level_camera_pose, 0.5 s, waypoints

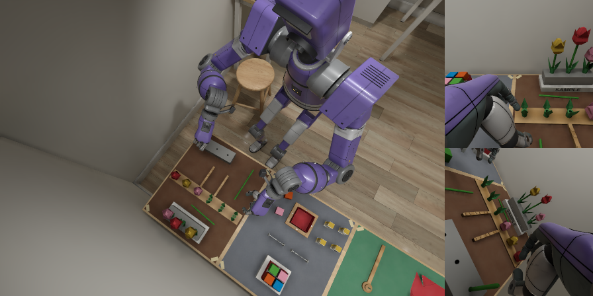R -125 852 319, -37 93 1, -17 -6 -98, 9, tips 18 30 107, 18 64 108, 6 43 74, -10 40 66. L 65 876 62, -46 87 19, 27 -7 96, 27, tips 15 -18 125, 15 -76 125, 6 -44 75, -10 -40 66. Base. Camera 998, -4 95 32, 100 4 0
R469713330463593501483494402009t500500500i500500500m500500500r500500500 L516719266454587519527493596027t500500500i500500500m500500500r500500500 B500500500

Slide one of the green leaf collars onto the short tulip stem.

R452708334520598491480495402009t500500501i500499500 L515732255437576482472500596027
